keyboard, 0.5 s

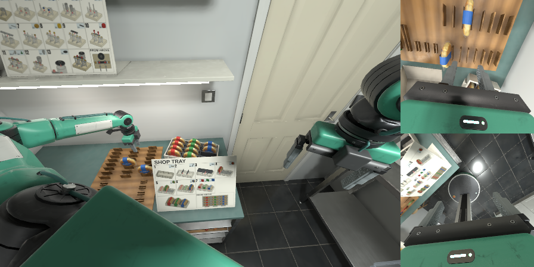R 272 285 172, 0 100 0, 90 0 -44, 110. L -382 617 542, 1 100 0, -2 0 100, 44. Base. Head 26 43. Camera 810, 0 68 73, 100 0 0

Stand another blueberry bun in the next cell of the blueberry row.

L> a86 f37 s17 q3
